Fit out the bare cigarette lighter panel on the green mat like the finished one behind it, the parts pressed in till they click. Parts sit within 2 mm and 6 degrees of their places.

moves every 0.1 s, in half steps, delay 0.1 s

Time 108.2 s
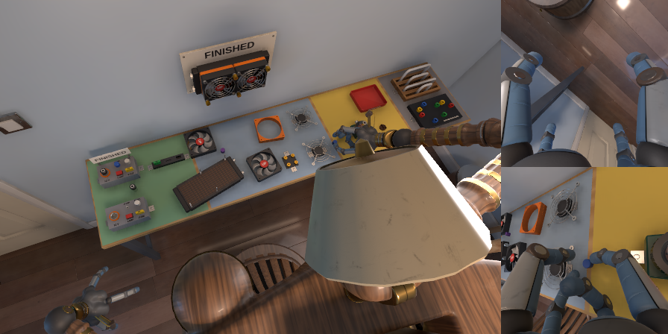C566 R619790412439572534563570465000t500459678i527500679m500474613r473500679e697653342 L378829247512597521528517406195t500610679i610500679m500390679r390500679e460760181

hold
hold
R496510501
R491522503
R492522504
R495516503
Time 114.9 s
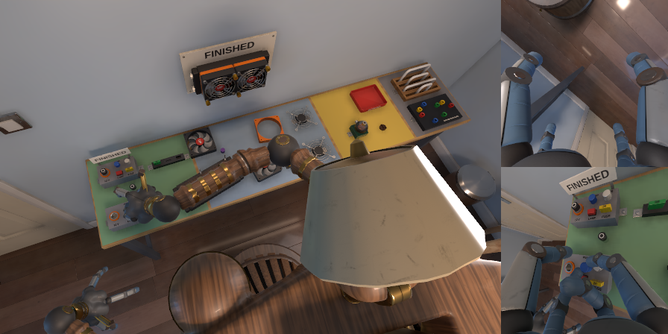C566 R403771330437572529566569471000t500455679i517501679m500474613r482501679e539717359 L378829247512597521528517406195t500610679i610500679m500390679r390500679e460760180

R481524494
R494518500
R500510500
hold
hold
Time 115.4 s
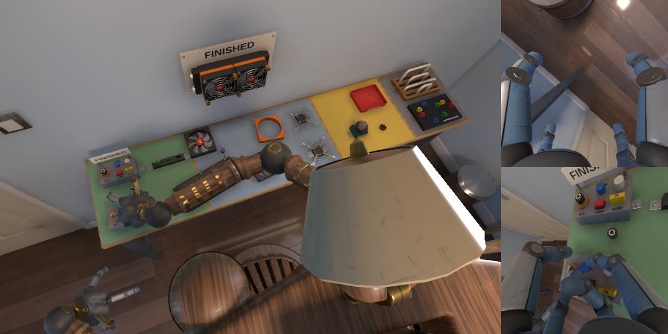C566 R397778328437572529566570471000t500455679i517501679m500474613r482501679e535719354 L378829247512597521528517406195t500610679i610500679m500390679r390500679e460760180

hold
hold
hold
R504496499
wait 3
R504500501499500502500
R504500501499500504500
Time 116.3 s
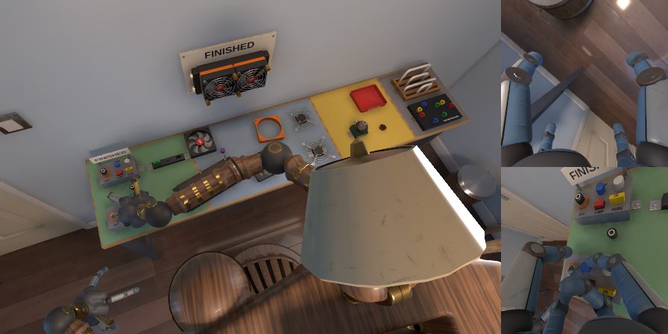C566 R397778328437572529566570471000t500455679i517501679m500474613r482501679e535719354 L378829247512597521528517406195t500610679i610500679m500390679r390500679e460760180

R504502501497500503500
R504504501497500503500
R504506501
R503508499
R503510499
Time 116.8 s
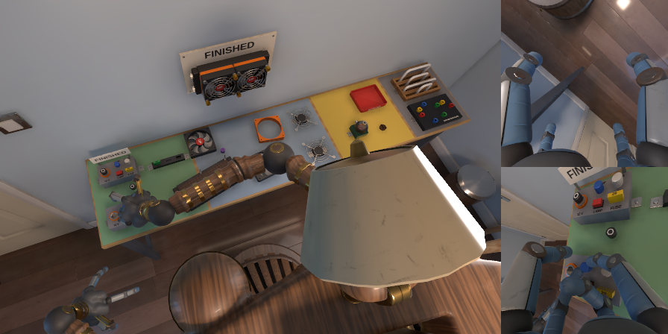C566 R398779328435571527564571469000t500455679i517501679m500474613r482501679e537721355 L378829247512597521528517406195t500610679i610500679m500390679r390500679e460760180

R503512499
hold
hold
hold
Ri511500500r489500500
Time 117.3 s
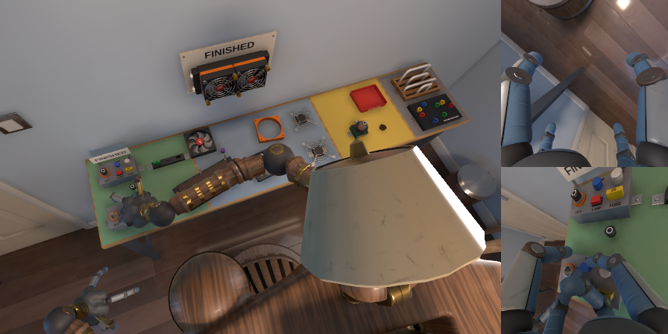C566 R397781328435571527564571470000t500455679i517501679m500474613r482501679e537723354 L378829247512597521528517406195t500610679i610500679m500390679r390500679e460760180

hold
Ri511500500r489500500
Ri508500500
Ri502500500r499500500
Ri500499501r501499500
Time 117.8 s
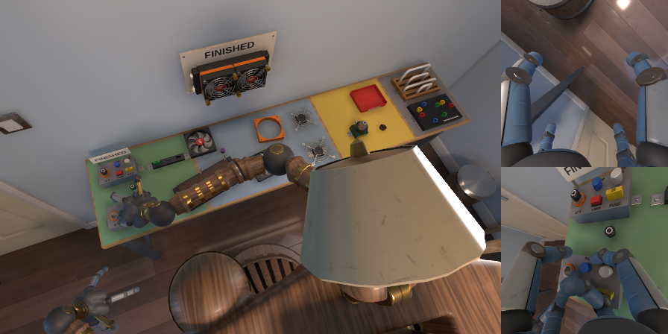C566 R397781328435571528564571469000t500455679i528501678m500474613r471501679e537723354 L378829247512597521528517406195t500610679i610500679m500390679r390500679e460760180

Ri498499501r502499500
hold
Rr501500500
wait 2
R503484503
R504468512500498500500
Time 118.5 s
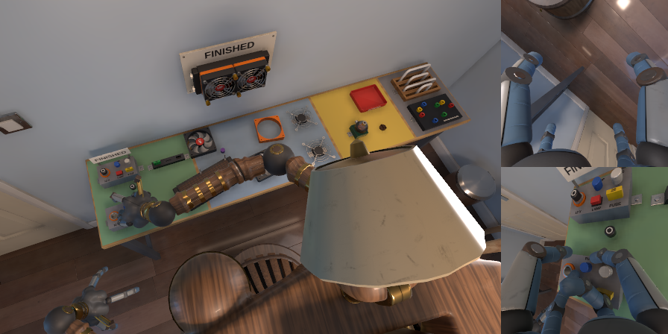C566 R397781328435571527564571470000t500455679i527500679m500474613r473500679e537723354 L378829247512597521528517406195t500610679i610500679m500390679r390500679e460760180

R509464537501496498500
R513470561501494498500
R515492570501492496500
R512516565501492496500
R506528551501492498500e515496513
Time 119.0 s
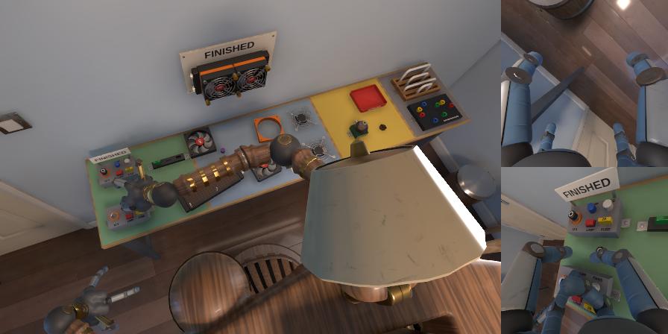C566 R400776342435572525567569474000t500455679i527500679m500474613r473500679e542718361 L378829247512597521528517406195t500610679i610500679m500390679r390500679e460760180

R505530537501494498500
R504524520
R503516509
R503506505500500500500
R502500501
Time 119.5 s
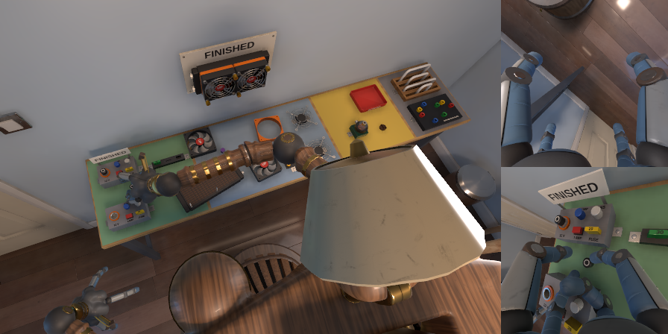C566 R400783350435573523569569476000t500455679i527500679m500474613r473500679e545719363 L378829247512597521528517406195t500610679i610500679m500390679r390500679e460760180

hold
hold
R497512501
R493526502
R491526501
R496518501500500500500
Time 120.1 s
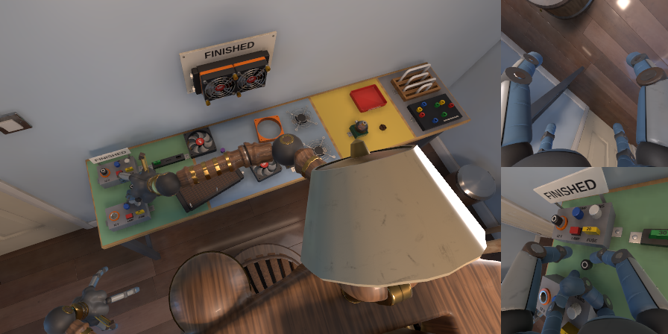C566 R399786350435573522569568476000t500455679i527500679m500474613r473500679e545720362 L378829247512597521528517406195t500610679i610500679m500390679r390500679e460760180

R500506500
hold
hold
R503498499
Ri492500500r508500500
hold
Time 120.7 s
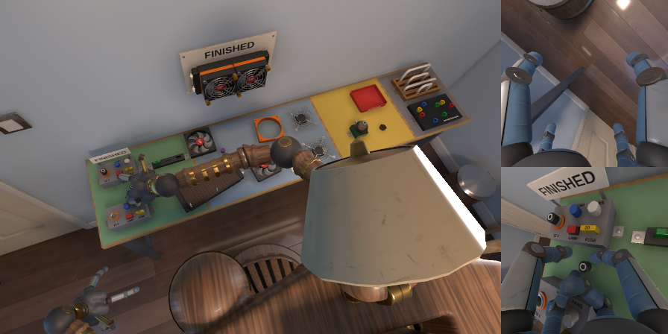C566 R398789351436573522569568476000t500455679i527500679m500474613r473500679e544721361 L378829247512597521528517406195t500610679i610500679m500390679r390500679e460760180

hold
hold
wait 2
Ri498501499r502500499
Ri497501498r503500499
Rr503501498
